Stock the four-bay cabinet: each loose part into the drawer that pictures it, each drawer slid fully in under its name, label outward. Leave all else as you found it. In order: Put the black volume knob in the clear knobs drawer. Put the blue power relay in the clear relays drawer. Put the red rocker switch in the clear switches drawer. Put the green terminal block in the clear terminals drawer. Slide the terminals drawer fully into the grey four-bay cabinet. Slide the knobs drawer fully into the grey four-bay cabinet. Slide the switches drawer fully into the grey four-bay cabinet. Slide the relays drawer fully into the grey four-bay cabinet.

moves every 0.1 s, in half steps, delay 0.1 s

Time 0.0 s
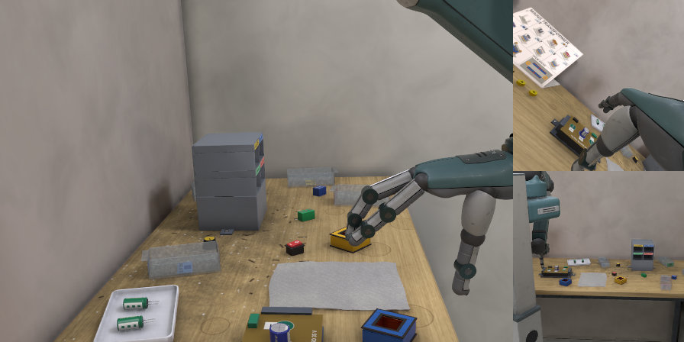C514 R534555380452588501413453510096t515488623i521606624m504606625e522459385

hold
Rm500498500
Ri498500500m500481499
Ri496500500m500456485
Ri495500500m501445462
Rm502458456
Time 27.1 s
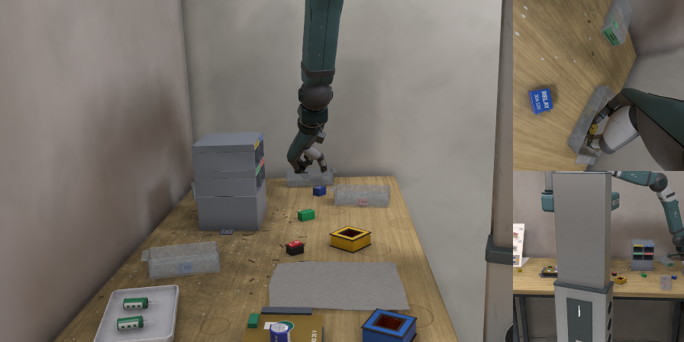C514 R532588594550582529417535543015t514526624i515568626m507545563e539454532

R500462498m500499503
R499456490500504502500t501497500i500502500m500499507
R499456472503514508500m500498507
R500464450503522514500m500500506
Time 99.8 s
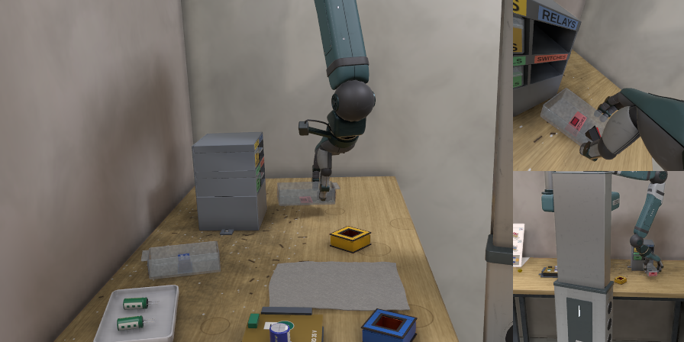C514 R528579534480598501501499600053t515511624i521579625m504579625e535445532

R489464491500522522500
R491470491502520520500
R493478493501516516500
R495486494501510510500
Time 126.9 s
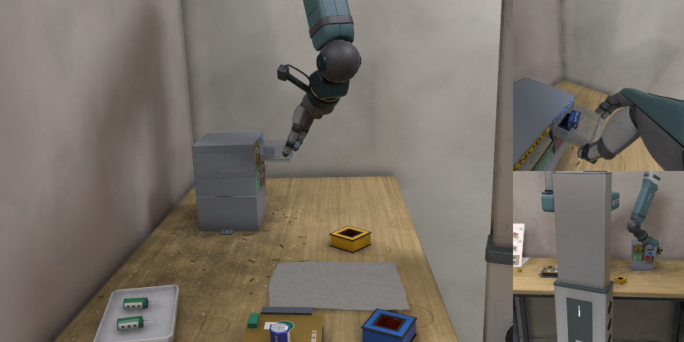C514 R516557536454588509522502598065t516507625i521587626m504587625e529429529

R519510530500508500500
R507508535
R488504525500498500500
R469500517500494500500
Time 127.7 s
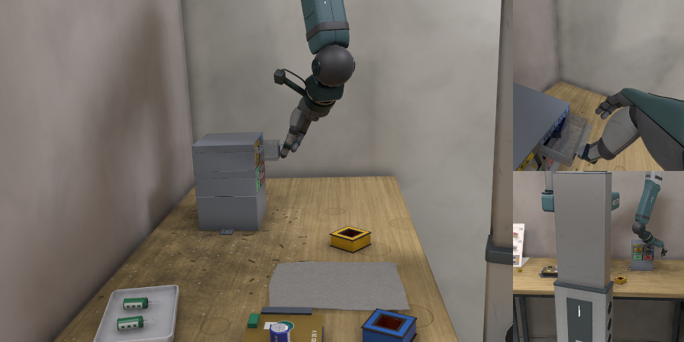C514 R510559544454588508519501598065t515507624i521587626m504587625e525428528

R464500505500492500500
R470500505500494500500
R478498502500496500500
R482498502500496500500
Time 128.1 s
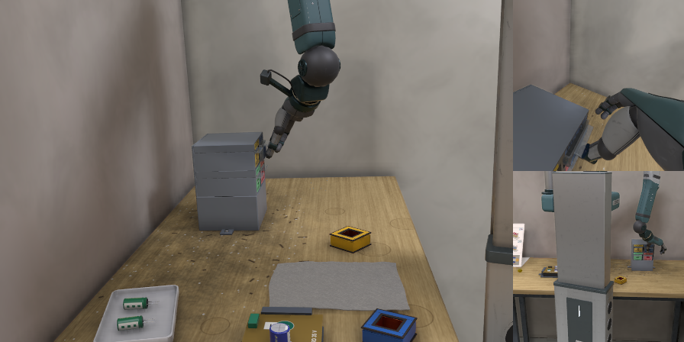C514 R503560545453588505513502599065t515507624i521587626m504587625e521427526

hold
hold
Rt502499500
Rt503499500
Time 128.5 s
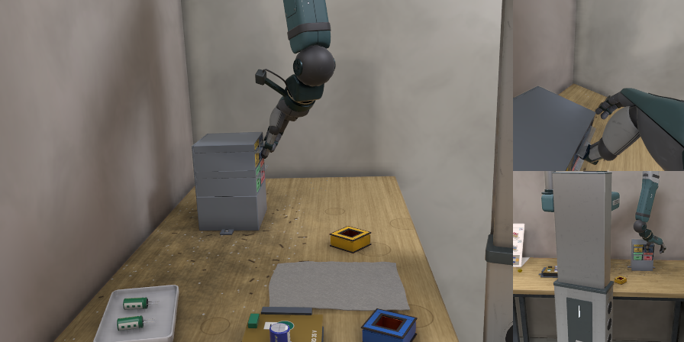C514 R501559545453588504512502599065t513507624i521587626m504587625e520427525

hold
R512500501500504500500t504500500
R524500500500506500500t504493500i500506499m500507500
R542494496500510500500t504490500i500508499m500508500
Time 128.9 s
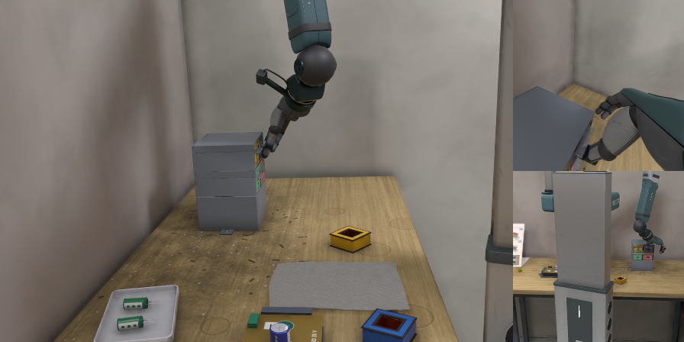C514 R503559545453588505513502599068t516505624i521588626m504588625e521427526

R558486493500514500500t500493500
R564472492500516500500t499498500i500503500
R563462490500516500500
R561460490500514500500t499501500
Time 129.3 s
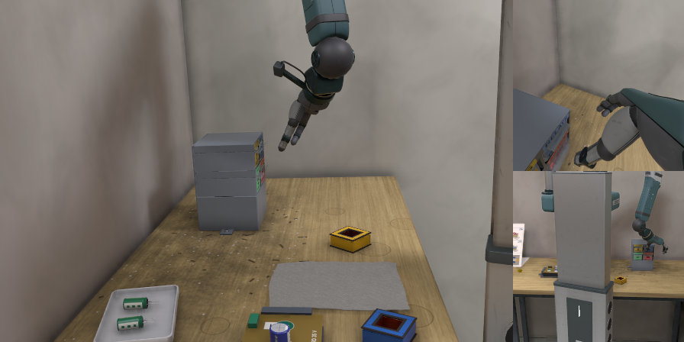C514 R516554543454588510524502597081t516499624i521595625m504594625e530422529

R555462491500514500500
R542470494500510500500
R528482496500506500500
R514494499500504500500
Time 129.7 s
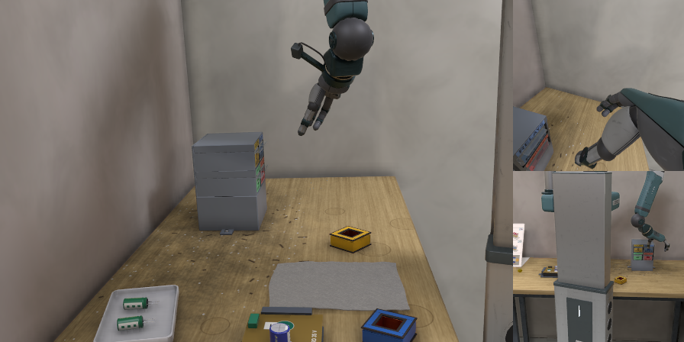C514 R525547542455588514532501595080t516499624i521595625m504594625e537417529

hold
R500500500
hold
hold
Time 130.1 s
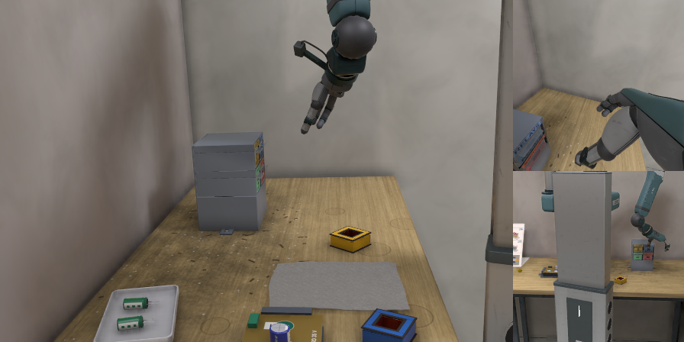C514 R526547542455588514533502595080t516499624i521595625m504594625e537417529

hold
hold
hold
hold
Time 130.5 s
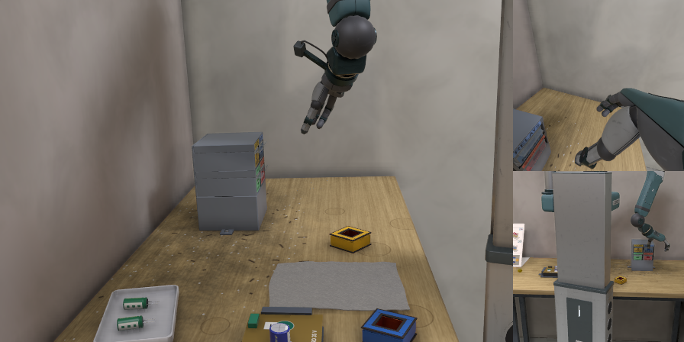C514 R526547542455588514533502595080t516499624i521595625m504594625e537417529

done
